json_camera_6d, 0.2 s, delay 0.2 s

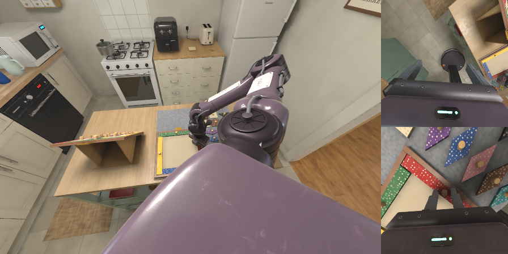R 56 104 774, 10 49 86, 79 49 -37, 32. L -504 174 202, 0 61 79, 54 -66 51, 110. Base. Head -57 52. Camera 720, 0 -61 -79
{"right": {"position": [0.056, 0.104, 0.774], "rotation": [0.607, -0.719, 0.339, 0.789, 0.489, -0.372], "gripper": 0.032}, "left": {"position": [-0.504, 0.174, 0.202], "rotation": [-0.839, -0.432, 0.332, 0.545, -0.664, 0.512], "gripper": 0.110}, "base": [0.000, 0.000, 0.000], "head": [-0.995, 0.913]}

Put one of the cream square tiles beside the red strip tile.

{"right": {"position": [0.066, 0.057, 0.770], "rotation": [0.425, -0.807, 0.409, 0.902, 0.343, -0.260], "gripper": 0.032}, "left": {"position": [-0.504, 0.175, 0.202], "rotation": [-0.839, -0.432, 0.332, 0.545, -0.665, 0.511], "gripper": 0.110}, "base": [0.000, 0.000, 0.000], "head": [-0.995, 0.913]}
